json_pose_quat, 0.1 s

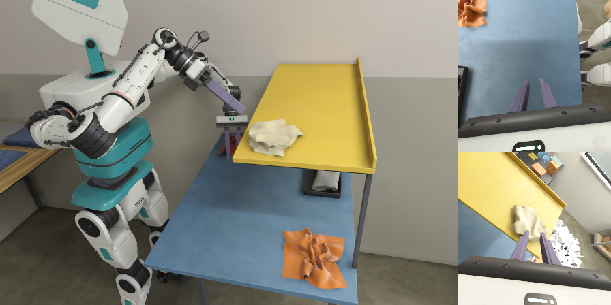R 579 -58 479, 72 9 -69, 46 -81 37, 30. L 411 250 115, 11 -42 -90, -96 -27 1, 28. Base. Camera 887 -815 841, -36 77 -52, 92 37 -9
{"right": {"position": [0.579, -0.058, 0.479], "rotation": [0.082, 0.869, 0.299, 0.386], "gripper": 0.030}, "left": {"position": [0.411, 0.250, 0.115], "rotation": [0.138, 0.776, -0.589, 0.177], "gripper": 0.028}, "base": [0.000, 0.000, 0.000]}

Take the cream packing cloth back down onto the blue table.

{"right": {"position": [0.586, -0.058, 0.479], "rotation": [0.050, 0.893, 0.238, 0.380]}, "left": {"position": [0.411, 0.249, 0.115]}}
